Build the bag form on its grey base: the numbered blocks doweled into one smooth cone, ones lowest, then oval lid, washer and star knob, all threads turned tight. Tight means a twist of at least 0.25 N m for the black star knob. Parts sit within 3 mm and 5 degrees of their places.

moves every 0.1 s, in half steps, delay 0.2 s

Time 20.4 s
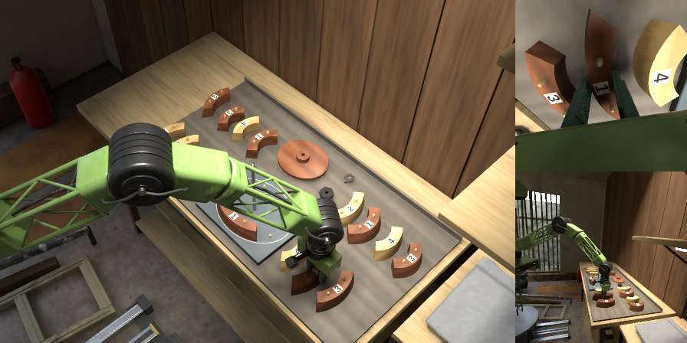C550 R530837439500600500434500575033e438704426

R494440518500488500500
R488426536500478500500
R484430563498462500500
R478446591498444500500
R475470611500432502500
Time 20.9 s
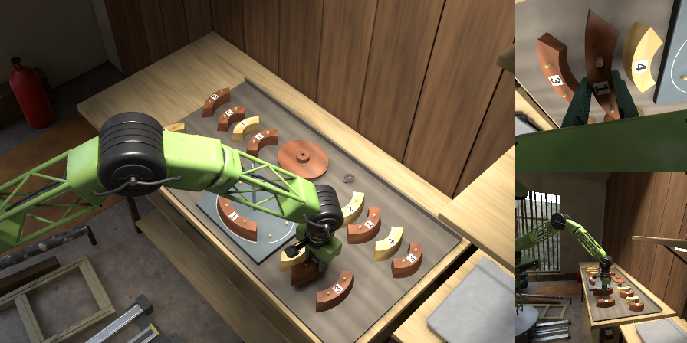C550 R528825443500600500428500569033e433696428

R475486623500424502500
R477496629500420500500
R473500632500418500500
R464502626502420500500
R452508620502420500500
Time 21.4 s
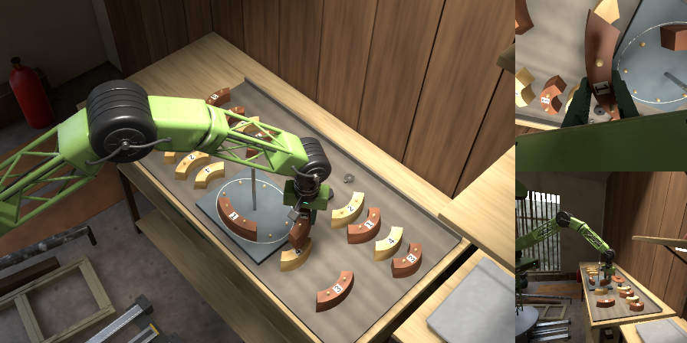C550 R522817472500600499401500512033e427692446

R444518603500426500500
R442530584500436502500
R450536557500452502500
R465536533500470500500
R481530517500486500500
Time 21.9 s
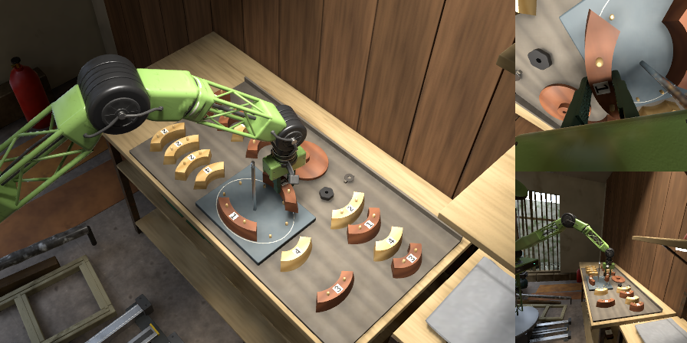C550 R509821502500600500417500445033e421692464

R493520506
R499508502
R500502500500500500500
hold
hold
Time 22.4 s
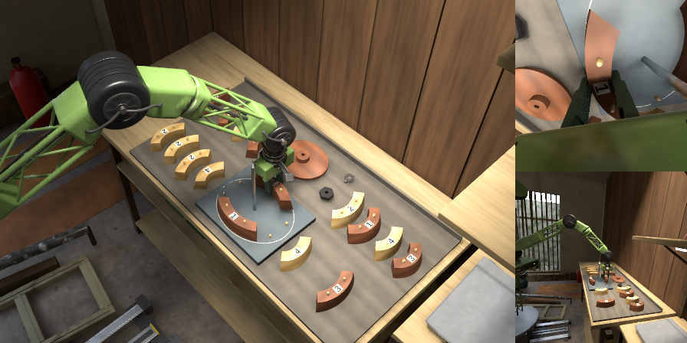C550 R503828506500600500425500433033e420694468

hold
hold
hold
R500500498
hold
hold
R500498500
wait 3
R500502498
R500504498
R500506498
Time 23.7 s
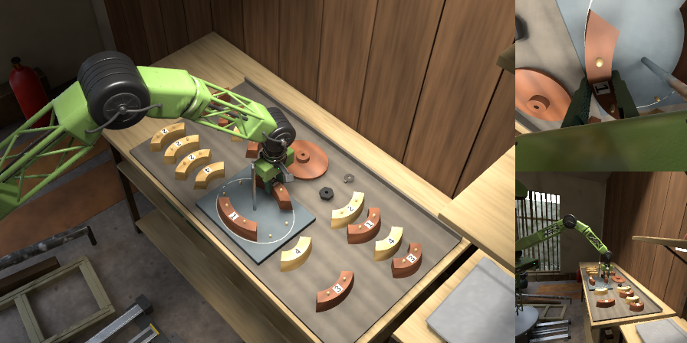C550 R503828506500600500425500433033e420694468

R500508500
R500510500
R500512500
R500512500
R498514500
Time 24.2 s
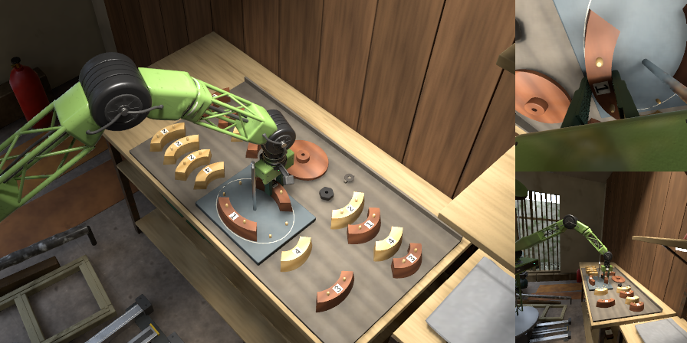C550 R503830506500600500425500433033e421695468

R498512500
R498510500
R498512500
R500500500500500500500
hold
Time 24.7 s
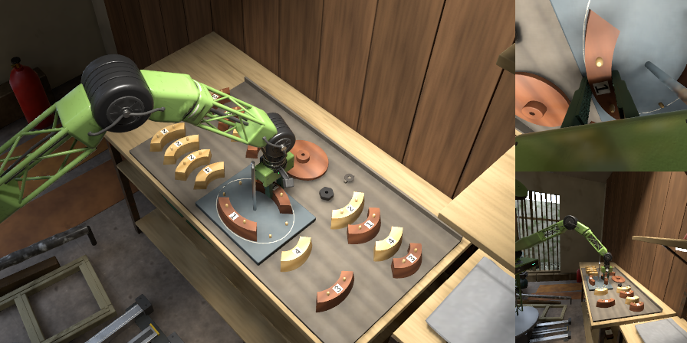C550 R504832506501600500425500433033e422696469

hold
hold
R498500500
hold
R498500500500500502525
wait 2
